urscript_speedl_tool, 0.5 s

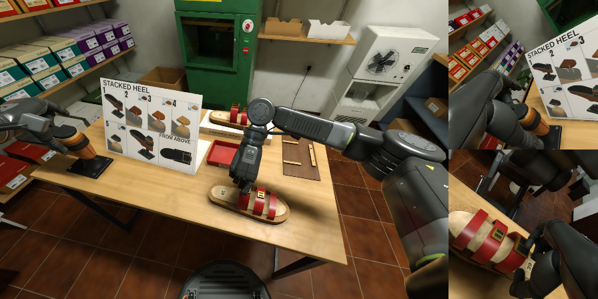R 69 458 272, -6 99 9, -30 7 -95, 22, tips 17 21 107, 17 72 108, 6 43 74, -10 41 66, -21 39 59. L -407 281 317, -11 92 39, 23 40 -89, 63, tips 15 7 124, 15 -100 126, 7 -43 74, -10 -40 66, -22 -39 59. Base. Head 0 46. Camera 555, 0 75 67, 100 0 0

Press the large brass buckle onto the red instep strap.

speedl(in_tool([0.002, -0.004, -0.041, 0.00, 0.01, 0.00]), a=5) # right
rq_move(194) # right
set_thumb([0.000, 0.000, 0.000]) # right
set_index([0.003, -0.009, -0.007]) # right
set_middle([0.000, 0.000, 0.000]) # right
set_ring([0.000, 0.000, 0.000]) # right
set_little([0.000, 0.000, 0.000]) # right
speedl(in_tool([0.000, -0.001, 0.001, 0.00, 0.00, 0.00]), a=5) # left
rq_move(88) # left
set_thumb([0.000, 0.000, 0.000]) # left
set_index([0.000, 0.000, 0.000]) # left
set_middle([0.000, 0.000, 0.000]) # left
set_ring([0.000, 0.000, 0.000]) # left
set_little([0.000, 0.000, 0.000]) # left
set_base([0.000, 0.000, 0.000])
set_head([0.00, 0.00])
